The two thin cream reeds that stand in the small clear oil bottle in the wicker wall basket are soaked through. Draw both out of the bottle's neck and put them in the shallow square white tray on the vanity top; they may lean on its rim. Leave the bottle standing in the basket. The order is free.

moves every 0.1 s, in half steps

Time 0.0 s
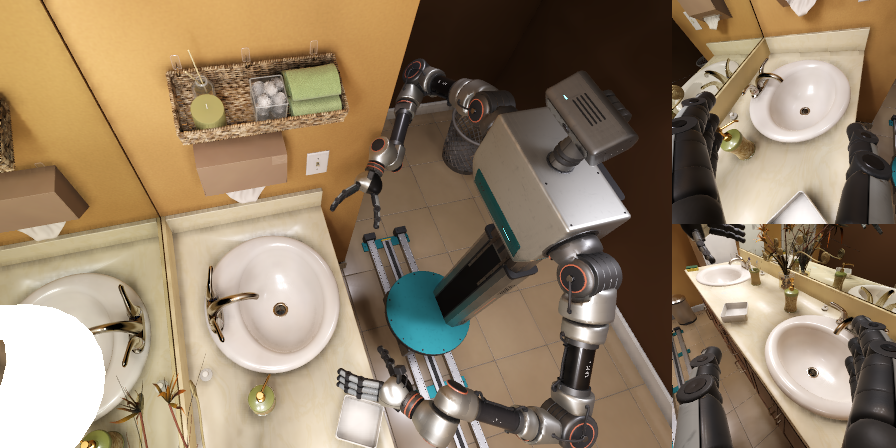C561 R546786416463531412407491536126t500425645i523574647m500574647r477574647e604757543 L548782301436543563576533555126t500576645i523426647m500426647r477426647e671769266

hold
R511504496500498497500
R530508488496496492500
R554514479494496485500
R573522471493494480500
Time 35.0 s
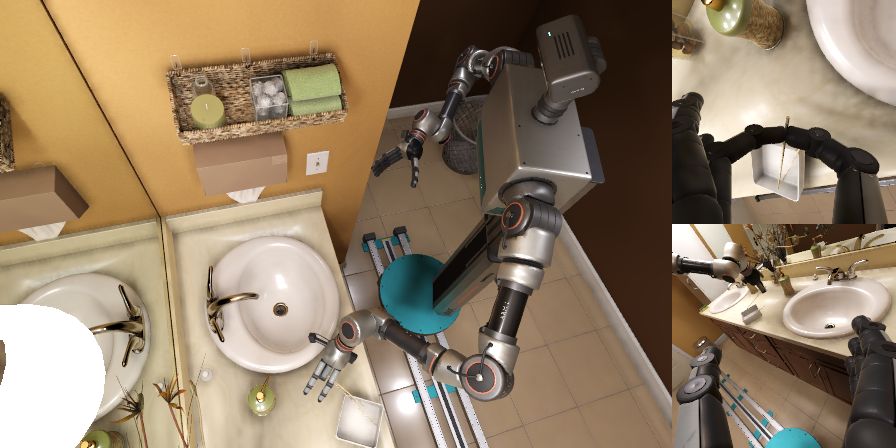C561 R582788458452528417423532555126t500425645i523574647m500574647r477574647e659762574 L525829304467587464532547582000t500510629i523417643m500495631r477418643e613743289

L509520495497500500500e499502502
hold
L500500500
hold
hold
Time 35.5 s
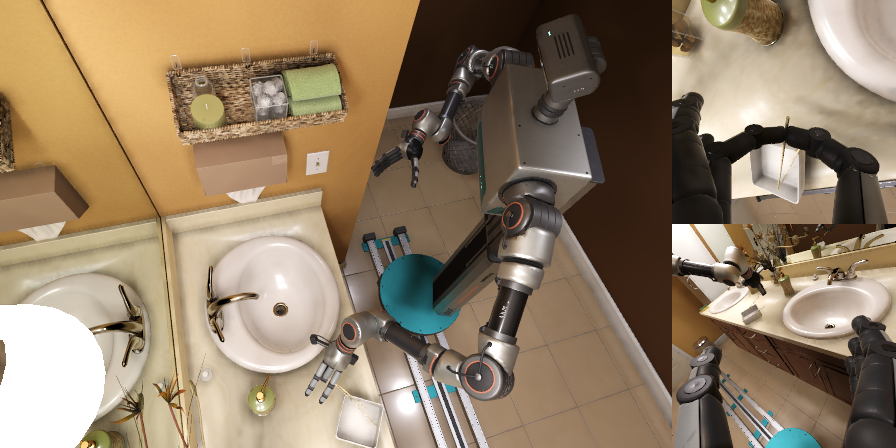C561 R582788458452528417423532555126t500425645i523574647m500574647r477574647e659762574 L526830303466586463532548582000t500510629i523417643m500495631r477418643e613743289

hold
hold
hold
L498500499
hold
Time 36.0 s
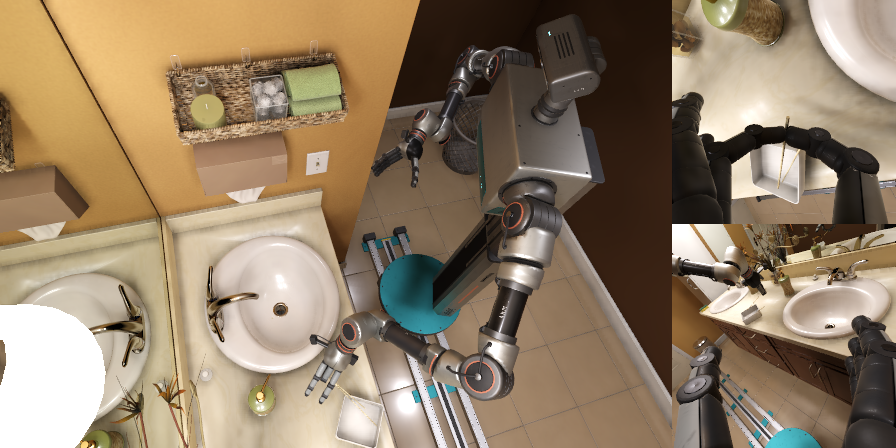C561 R582788458452528417423532555126t500425645i523574647m500574647r477574647e659762574 L525830303466586463532548582000t500510629i523417643m500495631r477418643e613743289

hold
hold
L509512495500498500500
L519528489
L528542484498496499500
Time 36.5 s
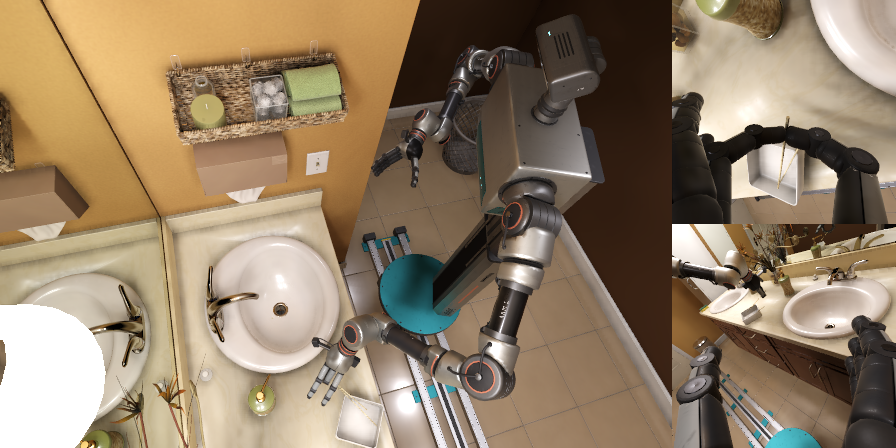C561 R582788458452528417423532555126t500425645i523574647m500574647r477574647e659762574 L528834301467586462531548582000t500510629i523416643m500495631r477418643e614744289

L534552478497494498500
L534554478
L531552483498496499500
L521542489
L513530493
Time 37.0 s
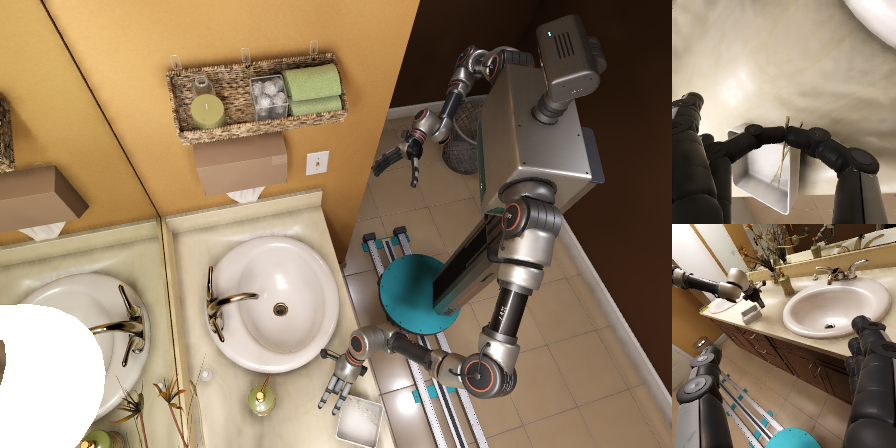C561 R582788458452528417423532555126t500425645i523574647m500574647r477574647e659762574 L536848297470586460529549583000t500510629i523417643m500495631r477418643e617749291

L507516498
L503506500
hold
hold
L500498500t500498499m500503498
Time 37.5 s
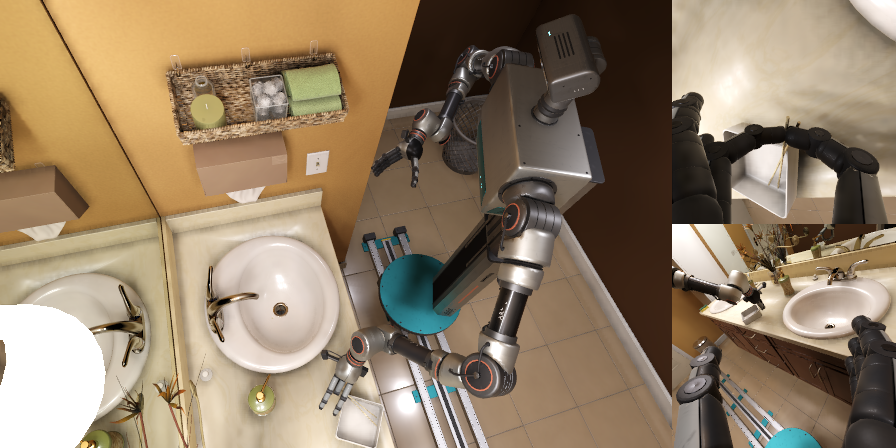C561 R582788458452528417423532555126t500425645i523574647m500574647r477574647e659762574 L536849297469586460529549583000t500510629i523417643m500495631r477418643e617750291

Lt500501500m500501500
L502498501m500499500
L502498501t500502500m500498500
L502498501t500506500i500492495m500492500r500491495
L502496501t500511500i500487491m500487499r500488493
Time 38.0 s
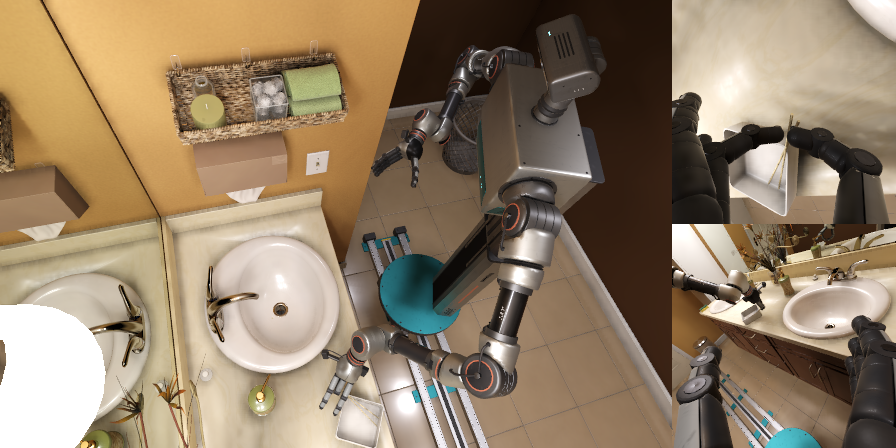C561 R582788458452528417423532555126t500425645i523574647m500574647r477574647e659762574 L537848297469586460529549583005t500514629i523413640m500490631r477414641e618749291

L502484504t500515500i500487491m500484500r500487492
L504470505t500516500i500489492m500484500r500489493
L508452509t500510500r500491493
L511436511i500495496r500494495
L518428516t500502500e504440472
